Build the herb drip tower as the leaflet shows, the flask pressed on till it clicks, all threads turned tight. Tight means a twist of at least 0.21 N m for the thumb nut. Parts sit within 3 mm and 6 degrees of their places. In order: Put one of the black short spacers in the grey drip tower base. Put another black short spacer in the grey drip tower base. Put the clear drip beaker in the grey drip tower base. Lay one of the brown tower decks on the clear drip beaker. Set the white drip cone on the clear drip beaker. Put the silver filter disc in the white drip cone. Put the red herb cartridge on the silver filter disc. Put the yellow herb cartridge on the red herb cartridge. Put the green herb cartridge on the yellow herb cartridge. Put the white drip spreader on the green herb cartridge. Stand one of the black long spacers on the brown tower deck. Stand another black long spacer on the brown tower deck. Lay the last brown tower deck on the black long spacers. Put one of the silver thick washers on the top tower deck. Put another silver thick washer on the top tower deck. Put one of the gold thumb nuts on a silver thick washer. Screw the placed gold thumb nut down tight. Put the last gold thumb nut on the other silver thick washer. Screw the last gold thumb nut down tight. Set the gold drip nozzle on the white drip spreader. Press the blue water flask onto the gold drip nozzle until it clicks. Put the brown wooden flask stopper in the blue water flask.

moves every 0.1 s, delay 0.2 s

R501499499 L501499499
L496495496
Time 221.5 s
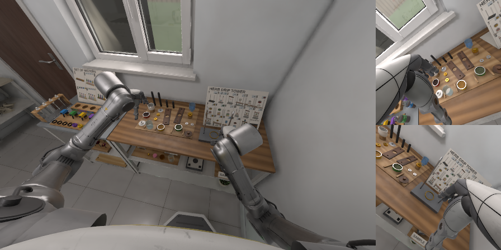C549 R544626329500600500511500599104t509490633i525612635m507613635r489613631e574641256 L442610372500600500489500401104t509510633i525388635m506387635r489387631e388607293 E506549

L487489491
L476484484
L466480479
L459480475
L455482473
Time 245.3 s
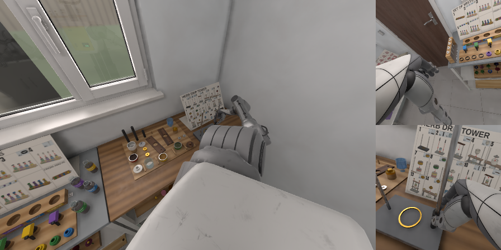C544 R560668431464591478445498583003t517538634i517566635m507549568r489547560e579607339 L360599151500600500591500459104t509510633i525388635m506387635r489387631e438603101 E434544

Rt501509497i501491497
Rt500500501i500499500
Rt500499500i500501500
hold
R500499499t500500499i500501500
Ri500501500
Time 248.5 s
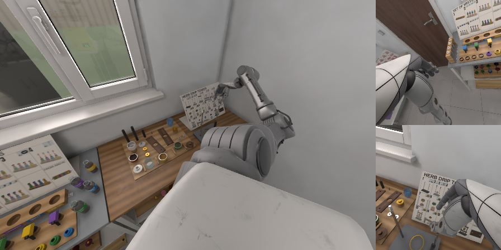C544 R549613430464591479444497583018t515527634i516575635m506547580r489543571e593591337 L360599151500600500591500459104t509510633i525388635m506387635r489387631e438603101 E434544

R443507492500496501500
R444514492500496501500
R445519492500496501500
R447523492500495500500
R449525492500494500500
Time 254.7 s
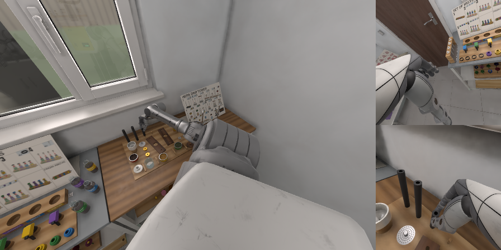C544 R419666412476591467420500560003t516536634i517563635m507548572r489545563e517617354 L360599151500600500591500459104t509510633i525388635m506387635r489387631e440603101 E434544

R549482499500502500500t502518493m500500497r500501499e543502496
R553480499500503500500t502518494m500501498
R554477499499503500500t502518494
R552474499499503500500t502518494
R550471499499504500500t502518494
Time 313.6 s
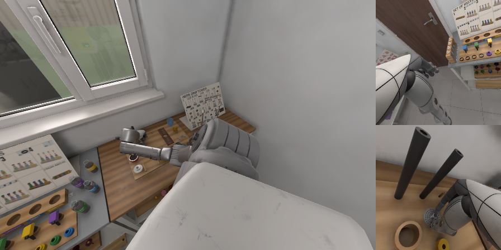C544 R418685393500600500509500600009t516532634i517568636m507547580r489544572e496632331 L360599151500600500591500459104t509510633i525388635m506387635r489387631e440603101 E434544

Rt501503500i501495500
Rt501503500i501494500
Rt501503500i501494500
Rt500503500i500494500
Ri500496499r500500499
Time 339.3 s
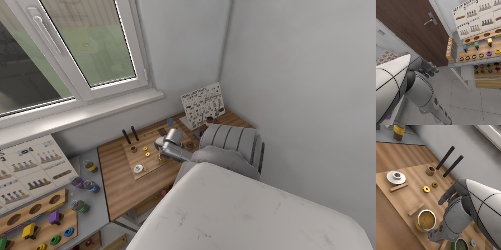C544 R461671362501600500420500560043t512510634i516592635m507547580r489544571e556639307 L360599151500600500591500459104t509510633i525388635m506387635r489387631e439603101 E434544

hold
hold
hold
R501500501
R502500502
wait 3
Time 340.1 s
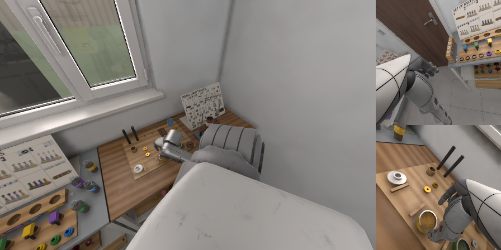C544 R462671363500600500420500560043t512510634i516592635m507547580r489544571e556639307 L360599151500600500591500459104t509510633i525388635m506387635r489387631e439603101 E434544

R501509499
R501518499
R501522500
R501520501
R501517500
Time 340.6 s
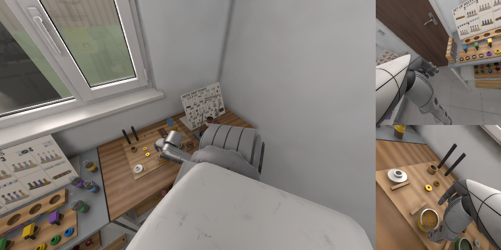C544 R462677362500600500420500560043t512510634i516592635m507547580r489544571e556640305 L360599151500600500591500459104t509510633i525388635m506387635r489387631e439603101 E434544

R501514500i500498500
R501509500t500504500i500495500
R501505500i500495500
Ri500495500
Rt500503500i500495500
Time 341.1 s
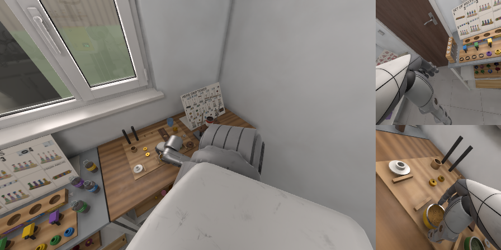C544 R461683362500600500420500560038t512513634i516587635m507547580r489544571e556640303 L360599151500600500591500459104t509510633i525388635m506387635r489387631e439603101 E434544

Ri500495500
Ri500499500
Rt500501500i501497500
Rt500506500i501492499m500500497r500500498
Rt500510499i501488498r500500497
Rt500510499m500500496r500500497
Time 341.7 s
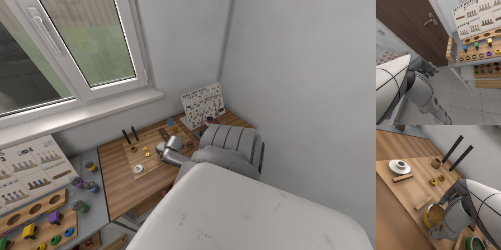C544 R461683362500600500420500560035t513514634i516583636m507547580r489544571e556640303 L360599151500600500591500459104t509510633i525388635m506387635r489387631e439603101 E434544

Rt501512499i501489499m500500497r500500497
Rt501512499m500500497r500500497
R501498500t501512499m500500497r500500497
R501490500t501512499m500500497r500501497
R502480501t501512499m500500497r500501497
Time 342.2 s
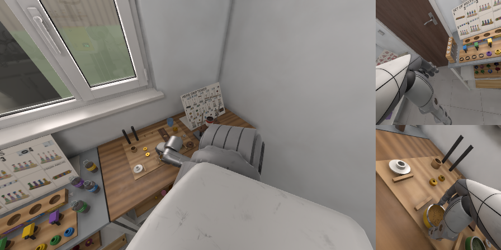C544 R461683362500600500420500560033t513515634i517582636m507547573r489544565e556640303 L360599151500600500591500459104t509510633i525388635m506387635r489387631e439603101 E434544

R505470506500502500500t501512499m500500497r500501497
R510464513500503500500t501512499i501488498m500500497
R518462524500504500500t501512499m500501498r500501498
R525463533500504500500t501512499m500501498
R529464537499504500500
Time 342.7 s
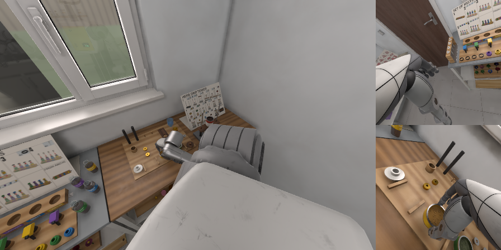C544 R465669367500600501422500563033t513515634i517582636m507547569r489545561e558638309 L360599151500600500591500459104t509510633i525388635m506387635r489387631e439603101 E434544

R530465538499504500500
R530465539500504500500
R530465539500503500500
R531465538500503500500
R531465536500504499500e512480523
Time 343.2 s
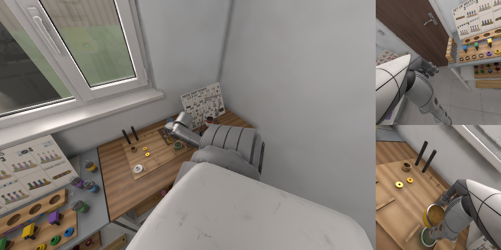C544 R480651387500600500426500568034t513515634i517582636m507548568r489546561e567628323 L360599151500600500591500459104t509510633i525388635m506387635r489387631e439603101 E434544

R532464535501504499500
R532462533501504500500
R534462531500504500500
R535461528500504500500
R536460525501504500500
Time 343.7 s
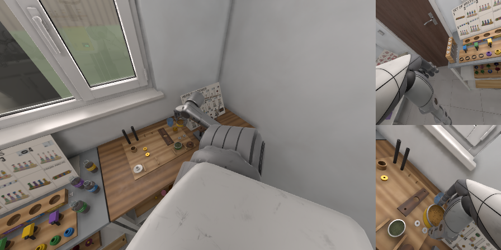C544 R494634403500600500430500572034t513515634i517582636m507548568r489546561e574617333 L360599151500600500591500459104t509510633i525388635m506387635r489387631e439603101 E434544

R537459523500504499500
R537458520500504499500
R538457516500504499500
R540458512501504500500
R542459509500504500500
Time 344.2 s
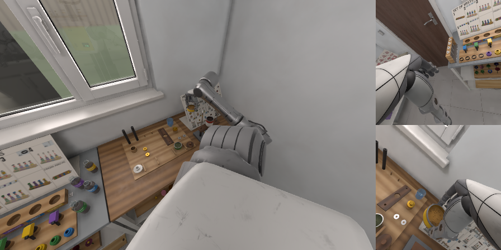C544 R514612415500600500436500577034t513515634i517582636m507548568r489546561e581604340 L360599151500600500591500459104t509510633i525388635m506387635r489387631e439603101 E434544

R546468508500505500500
R548482508500505499500e512492494
R542510506500505499500
R531536505500504500500
R520552503
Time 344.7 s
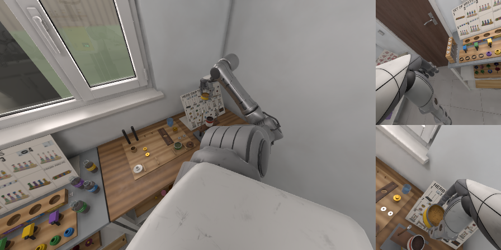C544 R536601420500600500442500582034t513515634i517582636m507548568r489546560e588598338 L360599151500600500591500459104t509510633i525388635m506387635r489387631e438603101 E434544

R513557501500502499500
R507555500
R503551499
R501540499
R501529499501500500500
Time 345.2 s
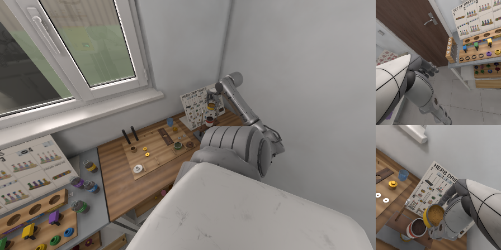C544 R543625421501600499445501584034t513515634i517582636m507548568r489546560e587610326 L360599151500600500591500459104t509510633i525388635m506387635r489387631e438603101 E434544

R500514499
R500505499
hold
hold
hold
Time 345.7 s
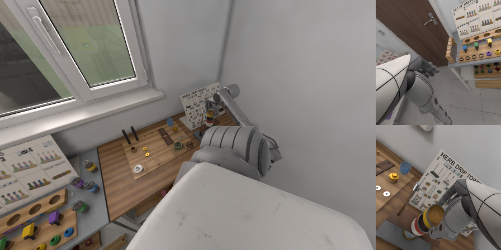C544 R543636421501600500445500584034t513515634i517582636m507548568r489546560e585614324 L360599151500600500591500459104t509510633i525388635m506387635r489387631e438603101 E434544

hold
hold
R501498498
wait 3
R501508500498500500500
R501516500497500501500
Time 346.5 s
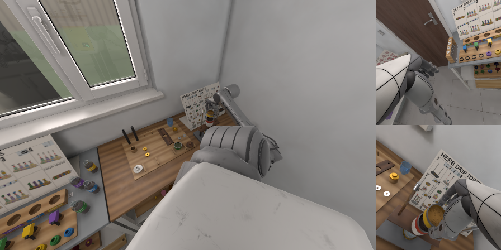C544 R543636421501600500445500584034t513515634i517582636m507548568r489546560e585614323 L360599151500600500591500459104t509510633i525388635m506387635r489387631e438603101 E434544

R501518500497500501500
R501514500
R501511499
R501509499500500500500
R501505499
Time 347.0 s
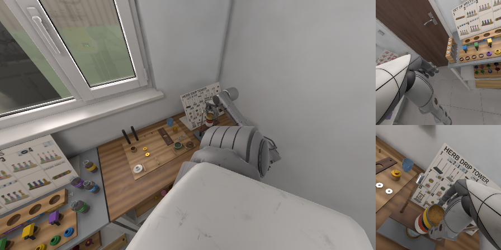C544 R543643421500600496445503583034t513515634i517582636m507548568r489546560e584615323 L360599151500600500591500459104t509510633i525388635m506387635r489387631e438603101 E434544

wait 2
Rt501506499i500495499
Rt500501500i500499500
Rt500499500i500501500
hold
Rt500499500i500501500
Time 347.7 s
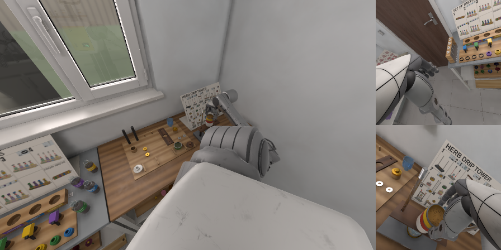C544 R543645421500600496445503583036t512513634i516583635m507548568r489546560e584616323 L360599151500600500591500459104t509510633i525388635m506387635r489387631e439603101 E434544

Rt500499500i500501500
Rt499495500i500505500m500500501r500500501
Rt499495500i500508500m500499506r500498505
Rt499497500r500499506
Rt500501500m500500507r500499506
Rm500500506r500499505
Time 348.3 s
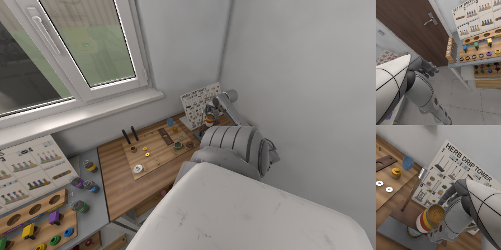C544 R543645421500600496445503583045t512508634i516591636m507547573r489544565e584616323 L360599151500600500591500459104t509510633i525388635m506387635r489387631e438603101 E434544

Rm500500505r500499504
Rm500500503
hold
R501493499r500500501
R501483499m500500501
R498470498e503492508
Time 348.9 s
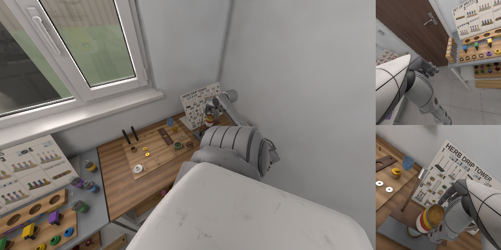C544 R543645421500600496445503583043t512510634i516592635m507547579r489543571e584615323 L360599151500600500591500459104t509510633i525388635m506387635r489387631e438603101 E434544

R494460496
R490452494500499500500
R487448491500498500500
R482447489500497500500
R478449486500497500500
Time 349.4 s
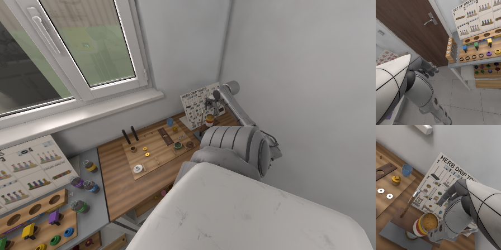C544 R540626419500600497444503583043t512510634i516592635m507547580r489543571e587609328 L360599151500600500591500459104t509510633i525388635m506387635r489387631e438603101 E434544

R471465482499495500500
R464490477499491501500
R461514475500489501500
R464532477500490501500
R468541479500491501500e487525485
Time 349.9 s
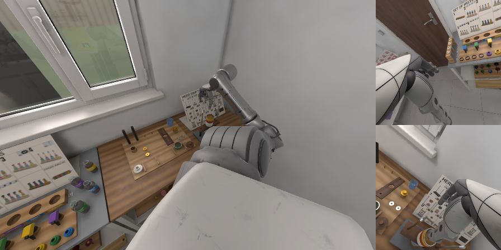C544 R526611411501600497436503577043t512510634i516592635m507547580r489543571e586606333 L360599151500600500591500459104t509510633i525388635m506387635r489387631e439603101 E434544

R470545481500491501500e486526483
R470545481501490501500e487525483
R470545481501491501500e487523483
R470544480500491501500e486522484
R470544481500492501500
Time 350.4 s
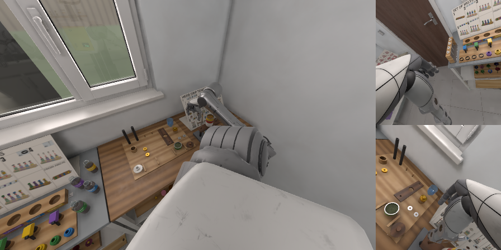C544 R509633400501600498424502565043t512510634i516592635m507547580r489543571e579618325 L360599151500600500591500459104t509510633i525388635m506387635r489387631e439603101 E434544

R471545481501492501500
R471544481501492501500
R472543481501492501500
R475542483501492500500
R479536487501493500500
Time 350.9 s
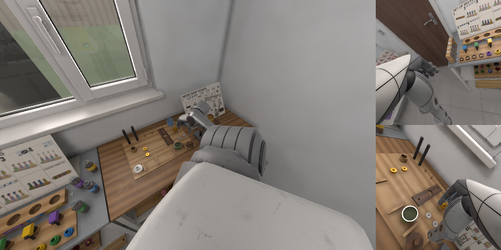C544 R493656391500600499416501554043t512510634i516592635m507547580r489543571e572628317 L360599151500600500591500459104t509510633i525388635m506387635r489387631e439603101 E434544

R486528491500495501500
R493518494500497501500
R498508497
hold
hold
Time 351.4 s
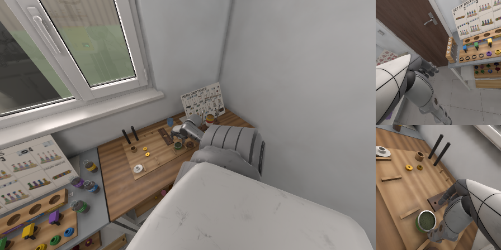C544 R485671386500600500411500545043t512510634i516592635m507547580r489543571e568631314 L360599151500600500591500459104t509510633i525388635m506387635r489387631e439603101 E434544

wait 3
R501499501
hold
hold
R501500500
hold
R501501500
R501509499
R501517499e495505493
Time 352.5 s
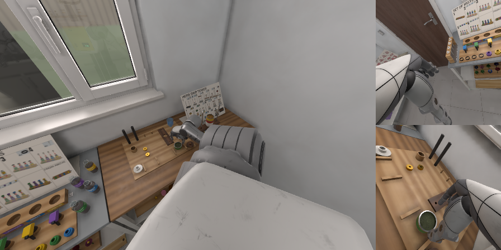C544 R485671386500600500411500545043t512510634i516592635m507547580r489543571e568631314 L360599151500600500591500459104t509510633i525388635m506387635r489387631e439603101 E434544

R501521499e494506493
R501520500e495505494
R501518500e496504495
R501515500t500499500i500498500e496503496
R501509499t500502500i500495500
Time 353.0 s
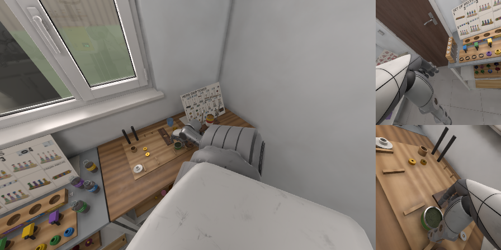C544 R485680386500600500411500545043t512510634i516592635m507547580r489543571e566633312 L360599151500600500591500459104t509510633i525388635m506387635r489387631e439603101 E434544

R501504499
R501501500i500495500
Rt500502500i500495500
Ri500495500
Rt500502500i500495500
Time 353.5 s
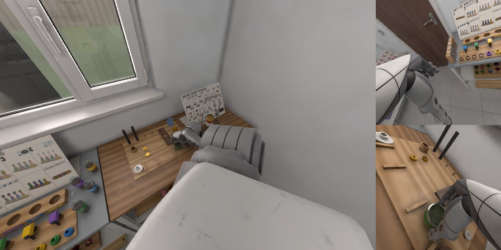C544 R485683386500600500411500545037t512512634i516584636m507547580r489543571e565634311 L360599151500600500591500459104t509510633i525388635m506387635r489387631e439603101 E434544

Rt500502500i500495500
Rt500498500i500499500
Rt500503499i501496499m500500499r500500499
Rt500509499i501492498m500500497r500500497
Rt500511499i501489498m500500496
Rt500510500r500500497
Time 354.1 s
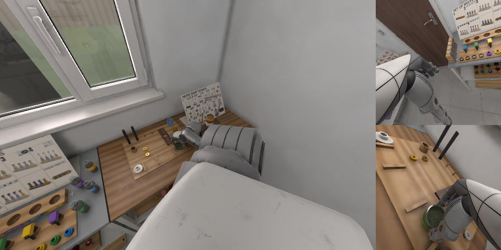C544 R485683386500600500411500545034t512513634i517580635m507547578r489543569e565634311 L360599151500600500591500459104t509510633i525388635m506387635r489387631e439603101 E434544

R501498500t501512499i501488498m500500497r500500497
R501491500t501512499m500500497r500500497
R503482501t501512499m500500497r500500497
R512477507500501500500t501512499m500500497r500501497
R523476512500502500500t501512499m500500497r500501497
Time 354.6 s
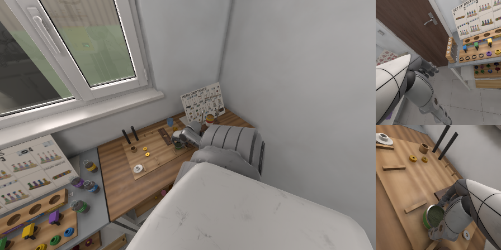C544 R486679386500600500411500545034t512513634i517579635m507547573r489543565e566633312 L360599151500600500591500459104t509510633i525388635m506387635r489387631e439603101 E434544

R536475510500505500500t501512499m500500497r500501497
R544474502500507500500t501512499m500500497r500501498
R546473491500508500500t501512499m500501497e529488478
R545471483500509500500t501512499r500502499e528489471
R543470479499509500500t501512499m500501499e527488469
